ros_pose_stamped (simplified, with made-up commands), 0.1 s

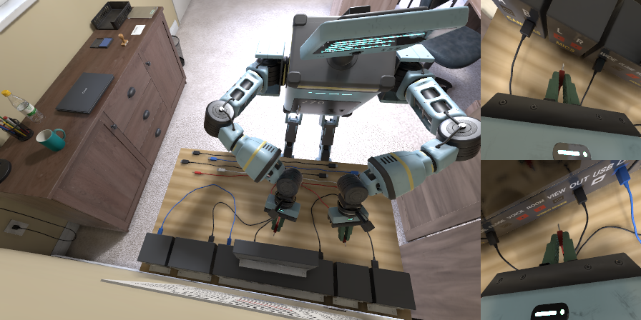R 635 -156 92, 48 -11 -87, -20 -98 1, 10. L 634 77 92, 48 12 -87, 24 -97 -1, 10. Base. Camera 842 -183 932, -48 -15 -86, -16 98 -8
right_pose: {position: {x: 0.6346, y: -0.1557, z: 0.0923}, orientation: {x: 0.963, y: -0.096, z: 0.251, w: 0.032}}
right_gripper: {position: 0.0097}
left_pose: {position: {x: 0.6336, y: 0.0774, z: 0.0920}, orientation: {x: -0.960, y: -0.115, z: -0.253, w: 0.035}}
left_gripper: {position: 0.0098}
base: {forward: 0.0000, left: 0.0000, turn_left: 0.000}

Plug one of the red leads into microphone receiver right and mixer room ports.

right_pose: {position: {x: 0.6553, y: -0.1380, z: 0.0780}, orientation: {x: 0.966, y: -0.041, z: 0.255, w: 0.014}}
right_gripper: {position: 0.0000}
left_pose: {position: {x: 0.6545, y: 0.0695, z: 0.0775}, orientation: {x: -0.966, y: -0.051, z: -0.253, w: 0.015}}
left_gripper: {position: 0.0000}
base: {forward: -0.0002, left: 0.0000, turn_left: 0.000}
